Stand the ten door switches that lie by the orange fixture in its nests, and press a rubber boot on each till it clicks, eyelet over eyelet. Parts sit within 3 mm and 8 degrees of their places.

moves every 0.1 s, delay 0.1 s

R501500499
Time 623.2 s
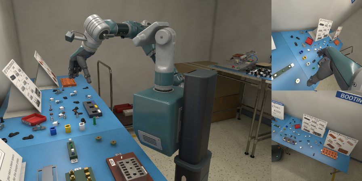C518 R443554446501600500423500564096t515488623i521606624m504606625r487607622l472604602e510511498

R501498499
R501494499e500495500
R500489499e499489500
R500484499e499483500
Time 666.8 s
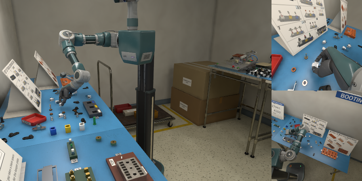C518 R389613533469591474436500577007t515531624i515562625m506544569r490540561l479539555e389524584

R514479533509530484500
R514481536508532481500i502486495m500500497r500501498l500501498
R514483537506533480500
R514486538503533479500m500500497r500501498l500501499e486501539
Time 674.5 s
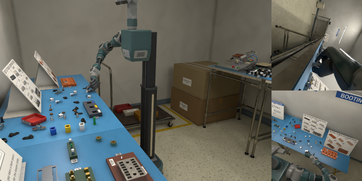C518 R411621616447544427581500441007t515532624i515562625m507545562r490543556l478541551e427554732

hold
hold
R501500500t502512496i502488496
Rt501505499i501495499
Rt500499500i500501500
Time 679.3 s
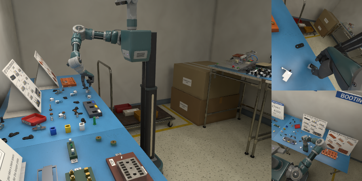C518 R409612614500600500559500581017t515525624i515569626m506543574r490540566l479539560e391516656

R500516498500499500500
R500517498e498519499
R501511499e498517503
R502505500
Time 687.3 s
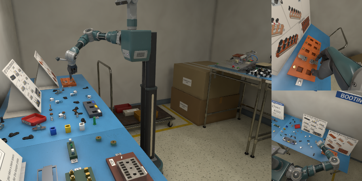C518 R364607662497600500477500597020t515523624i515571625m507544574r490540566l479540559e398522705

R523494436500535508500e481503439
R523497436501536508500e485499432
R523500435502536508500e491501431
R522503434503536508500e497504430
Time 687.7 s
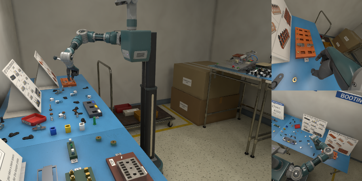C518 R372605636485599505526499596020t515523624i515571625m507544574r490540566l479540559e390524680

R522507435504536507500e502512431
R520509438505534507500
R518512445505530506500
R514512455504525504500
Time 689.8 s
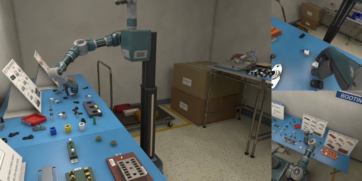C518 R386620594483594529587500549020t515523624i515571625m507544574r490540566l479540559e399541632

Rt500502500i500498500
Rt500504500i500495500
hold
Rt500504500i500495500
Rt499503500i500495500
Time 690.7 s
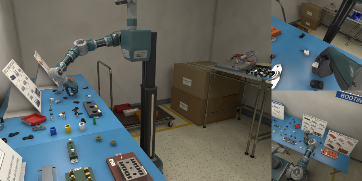C518 R386620594483594529587500549010t515529624i515563626m507544574r490540566l479540559e399541633

Rt501509497i502490496m500500497r500500497l500500498
R501498500t501514496i502486495
R501488500i502488496m500500497r500500497l501500497
R502477501499500499500i502487496m500500497r500500497
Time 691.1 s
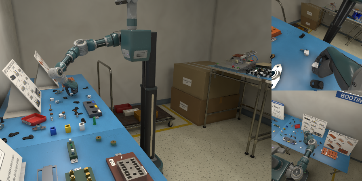C518 R386620594483594529587500549008t515530624i516561625m507544571r490540564l478540558e398541633

R504473504492502495500m500500497l501501498
R506476509482503490500m500500497r500500497l500500498
R508479513473505486500
R510483516468506484500m500500497r500501497l500500498
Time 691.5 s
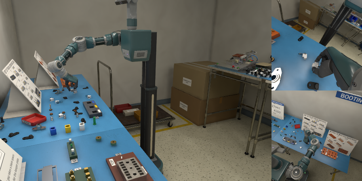C518 R387611595490598518588500547008t515530624i516561625m507544568r490540561l479540555e394535643

R511486516466507485500
R512490516465508485500t502514496m500500497r500501498l500501498
R514493516465510486500
R515496516466512488500m500501498r500501498l500501498
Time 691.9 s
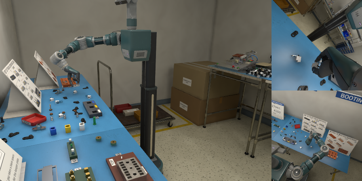C518 R392605600511595471593500538008t515530624i516561625m507544565r490541558l478540553e390537674

R517499517466515491500
R519502517467518493500e532519569
R521506518470523496500
R523509517474527499500
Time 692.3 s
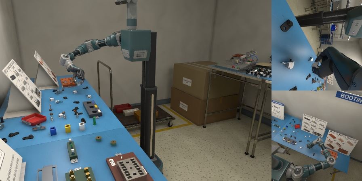C518 R398603605512567427599501517008t515530624i516561625m507545563r490542556l478541551e400546704

R525514516479531501500
R525518515484533502500
R522521513489532503500
R519522510493529503500
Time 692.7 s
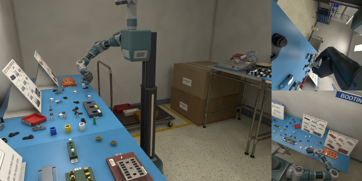C518 R406607612476541412596500473008t515530624i516561625m507545563r490542556l478541551e419550728

R515522507497522502500
R510521505499515501500
R505518502499508501500
R503515500
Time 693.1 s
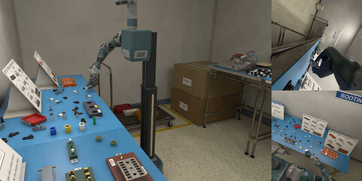C518 R410616616447535423582500443008t515530624i516561625m507545563r490542556l478541551e431555735

R502509499
hold
R501500499
hold
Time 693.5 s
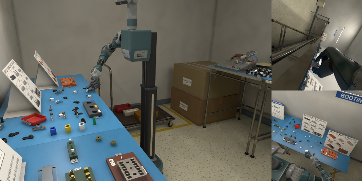C518 R411620616444534424581500441008t515530624i516561625m507545563r490542556l478541551e433559734

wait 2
R501501500
R501503500
R501505499
R501505499
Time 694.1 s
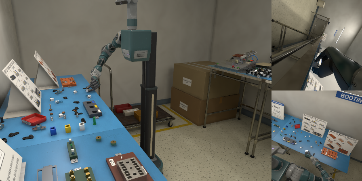C518 R411621616445534424581500441008t515530624i516561625m507545563r490542556l478541551e433559734

R502504499
R501499499
R501499499
hold
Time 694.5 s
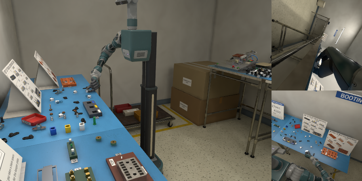C518 R411622616444534424581500441008t515530624i516561625m507545563r490542556l478541551e433560734

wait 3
Rt502512497i502489497r499501500
Rt501505499i501496499r500501500
Rt500499500i500501500r500499500
Rt500499500r500499500
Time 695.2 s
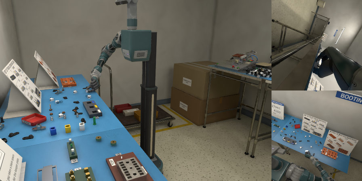C518 R411622616445534424581500441009t515530624i516561625m507545563r490543556l478541551e433560734

Rt500498500i499501500
Rt500498500i499502500
Rt501496500i500504500
Rt500497500i500504500m500500501
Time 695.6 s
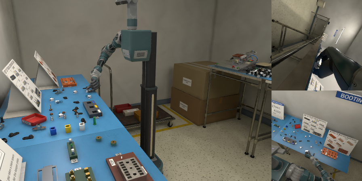C518 R411622616445534424581500441012t515527624i515563626m507545563r490542556l478541551e433560734

Rt500499500i500504500m500501503r500498503l501498503
Rm500498507r500499506l501498505
R502499500m499498508r500499505l500499504
R507498506m499499504l500500502
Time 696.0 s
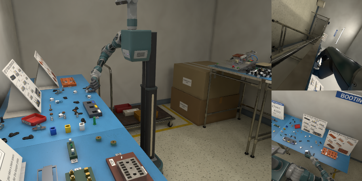C518 R411622616445534424581500441017t515525624i515568626m507545566r490540559l479540554e433560734

R512496514m500500502r500500502l500500502
R511490514504500497500m500500502r500500502
R508483508508499494500r500500502
R504479503510500493500m500500502r500500502l500500502
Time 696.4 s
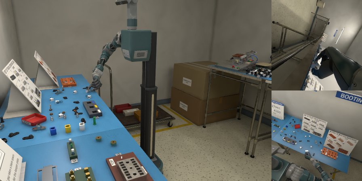C518 R414620621445537425581500441016t515525624i515569626m506543572r490540563l478539557e435556737

R502481501510498493500m500500502r500500502
R500487499509493493500r500500502e484478496
R497493498508489494500l501500501e486488494
R497497498509486495500
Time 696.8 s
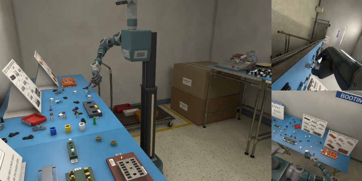C518 R415613621453552428584500445016t515525624i515569626m506543574r490540565l478539559e428544737

R496496496513479494500
R495495494518473493500
R493494492521469494500
R493494492522468497500
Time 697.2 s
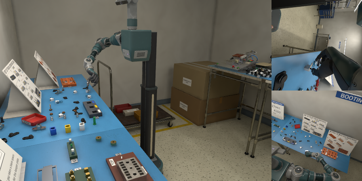C518 R414612621479567429596500471016t515525624i515569626m506543574r490540566l479539559e418542730

R494494491522468499500
R496494491522469501500
R497495490522469504500
R497495490521468506500e470490436
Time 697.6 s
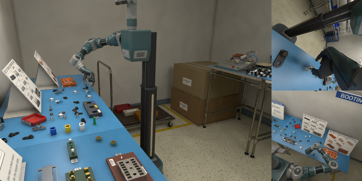C518 R412611618508587451599500517016t515525624i515569626m506543574r490540566l479539559e402542709

R499496490520468508500e476488436
R500496490518468510500e481481435
R501497491515471511500
R501498492513475511500
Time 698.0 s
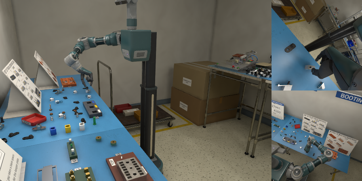C518 R410610616512598483581500559016t515525624i515569626m506543574r490540566l479539559e391537682

R501499495509481509500
R501500497506487507500
R502503498503493504500
R502506499
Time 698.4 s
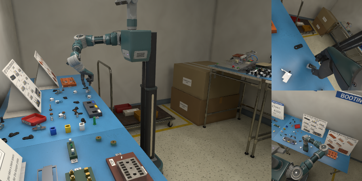C518 R409609614501600499560500580016t515525624i515569626m506543574r490540566l479539559e390533667

R502506499
hold
R502501499
hold
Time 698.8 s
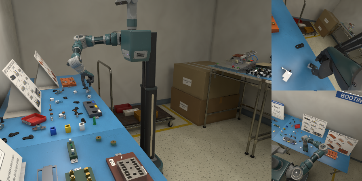C518 R409611614500600500559500581016t515525624i515569626m506543574r490540566l479539559e390534666

hold
hold
R500509500500499500500
R500517500500498500500
R500517500
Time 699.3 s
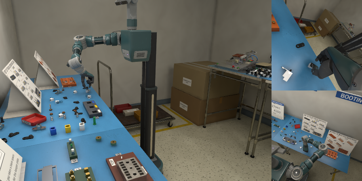C518 R409614614500600500558500581016t515525624i515569626m506543574r490540566l479539559e390535666

R501510499500499500500
R501504499
hold
R501500500
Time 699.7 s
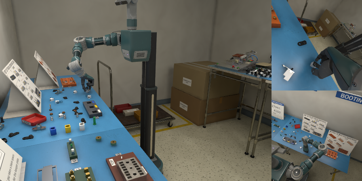C518 R409618614500600500557500582016t515525624i515569626m506543574r490540566l479539559e390538664

hold
Rt500502500i500497500
Rt500505500i500494500
hold
Rt500504500i500494500
Rt500504500i500494500
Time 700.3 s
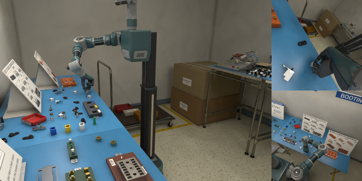C518 R409618614500600500557500582009t515529624i515563626m506543574r490540566l479539559e390538664

Ri501494500
Rt500504500
Rt500504499i501494498
Rt501509497i502489496m500500497r500500497l500500498
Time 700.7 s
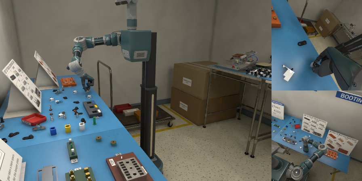C518 R409618614500600500557500582005t515532625i516560626m506543574r490540566l479539559e390538664

Rt501514495i502485494
R502498500i502487495m500500497r500500497l501500497
R502488500t502515495i502486495m500500497r500500497
R500477501500499500500m500500497r500500497l501501498
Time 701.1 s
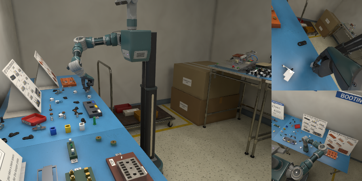C518 R409617615500600500557500582003t515532624i516558625m506543571r490540563l479539557e390537665

R492476512500495500500m500500497r500500497l500500498
R483481525500491500500
R474485537500487500500t502514496m500500497r500500497l500500498
R469486543501483500500e502480536
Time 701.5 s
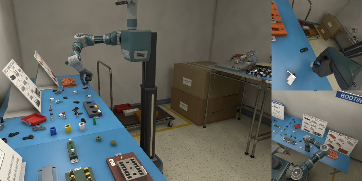C518 R404608621500600500549500587003t515533624i516558626m507543568r490540560l479539554e390532671

R467488546501482501500
R466489546500482501500m500500497r500501498l500501498
R467492547501482500500
R466494547501481500500
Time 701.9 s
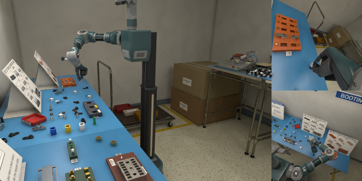C518 R389604641500600499525501597003t515532624i516558626m507544564r491540557l479540552e392525687

R466496547501481501500m500501499r499502499l500501499
R466498547500482501500e517493539
R466500547500482501500e518494536
R465502547501481501500e519496534
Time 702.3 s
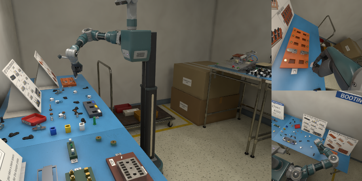C518 R374603661501600499499501600004t515532624i516558626m507545563r490542556l478542551e398522704

R466504547501481501500
R466506546500482501500
R469507542500484501500
R474508536500486502500e516510521
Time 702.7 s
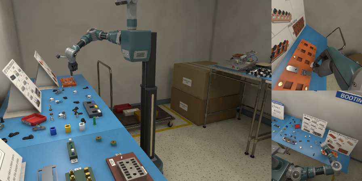C518 R359605681501600500473501596004t515532624i516558626m507545563r490542556l478542551e406521718

R480508526500489502500e512510515
R487509518500492501500
R493509508
R498509502
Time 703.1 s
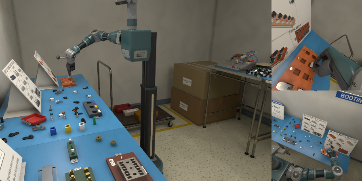C518 R352609691500600500459501591004t515532624i516558626m507545563r490542556l478542551e411524725

R501506499
hold
hold
hold
R501501500501500501500
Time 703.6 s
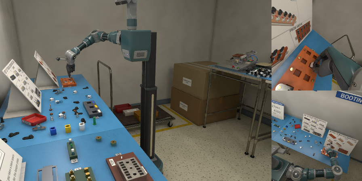C518 R351611691500600500459500591004t515532624i516558626m507545563r490542556l478542551e411525724

R501503500502501501500
R502505500502502500500
R502505500502502500500
R502504500
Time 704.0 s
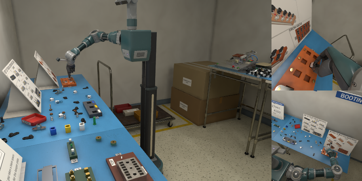C518 R351612691500600502461498592004t515532624i516558626m507545563r490542556l478542551e410525723

R501503499
R500503499
R500503499
R501503499
